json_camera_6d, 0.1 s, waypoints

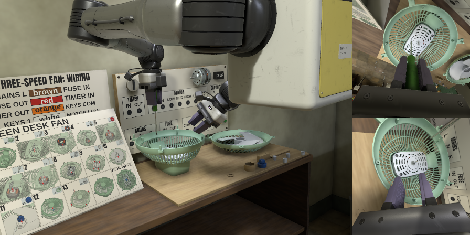R 70 30 1056, -71 65 28, -42 -71 57, 30. L -79 -58 1069, 6 98 20, 56 -20 80, 19. Base. Camera 431, -6 -98 -20
{"right": {"position": [0.070, 0.030, 1.056], "rotation": [-0.565, -0.282, -0.775, -0.423, -0.707, 0.566], "gripper": 0.030}, "left": {"position": [-0.079, -0.058, 1.069], "rotation": [-0.824, -0.063, 0.563, 0.563, -0.195, 0.803], "gripper": 0.019}, "base": [0.000, 0.000, 0.000]}

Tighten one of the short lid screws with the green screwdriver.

{"right": {"position": [0.079, 0.030, 1.056], "rotation": [-0.581, -0.411, -0.702, -0.303, -0.691, 0.656], "gripper": 0.030}, "left": {"position": [-0.072, -0.054, 1.079], "rotation": [-0.913, -0.025, 0.408, 0.404, -0.204, 0.892], "gripper": 0.012}, "base": [0.000, 0.000, 0.000]}
